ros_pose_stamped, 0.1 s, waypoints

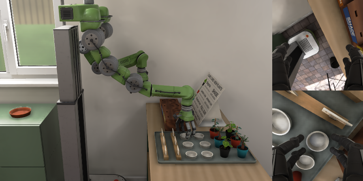R 601 -206 36, 0 0 -100, -51 86 0, 61, tips 18 -39 146, 18 38 147, -18 38 147, -18 -38 147. L 340 150 173, 0 0 -100, 87 -49 0, 126, tips 18 74 147, 18 -74 147, -18 -74 147, -18 74 147. Base. Camera 345 -1722 797, -2 95 -31, 100 2 -1
right_pose: {position: {x: 0.6010, y: -0.2058, z: 0.0364}, orientation: {x: 0.264, y: -0.965, z: 0.001, w: 0.003}}
right_gripper: {position: 0.0610}
right_thumb: {thumb_x: 0.0184, thumb_y: -0.0387, thumb_z: 0.1465}
right_index: {index_x: 0.0184, index_y: 0.0383, index_z: 0.1469}
right_middle: {middle_x: -0.0184, middle_y: 0.0383, middle_z: 0.1469}
right_ring: {ring_x: -0.0184, ring_y: -0.0382, ring_z: 0.1469}
left_pose: {position: {x: 0.3401, y: 0.1500, z: 0.1727}, orientation: {x: 0.863, y: 0.505, z: 0.000, w: 0.001}}
left_gripper: {position: 0.1261}
left_thumb: {thumb_x: 0.0184, thumb_y: 0.0740, thumb_z: 0.1466}
left_index: {index_x: 0.0184, index_y: -0.0740, index_z: 0.1465}
left_middle: {middle_x: -0.0184, middle_y: -0.0741, middle_z: 0.1465}
left_ring: {ring_x: -0.0184, ring_y: 0.0741, ring_z: 0.1465}
base: {forward: 0.0000, left: 0.0000, turn_left: 0.000}

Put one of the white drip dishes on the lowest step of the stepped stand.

right_pose: {position: {x: 0.6009, y: -0.2057, z: 0.0234}, orientation: {x: 0.258, y: -0.966, z: 0.001, w: -0.003}}
right_gripper: {position: 0.0606}
right_thumb: {thumb_x: 0.0184, thumb_y: -0.0381, thumb_z: 0.1474}
right_index: {index_x: 0.0184, index_y: 0.0386, index_z: 0.1470}
right_middle: {middle_x: -0.0184, middle_y: 0.0386, middle_z: 0.1470}
right_ring: {ring_x: -0.0184, ring_y: -0.0386, ring_z: 0.1470}
left_pose: {position: {x: 0.3406, y: 0.1493, z: 0.1729}, orientation: {x: 0.864, y: 0.503, z: -0.002, w: -0.001}}
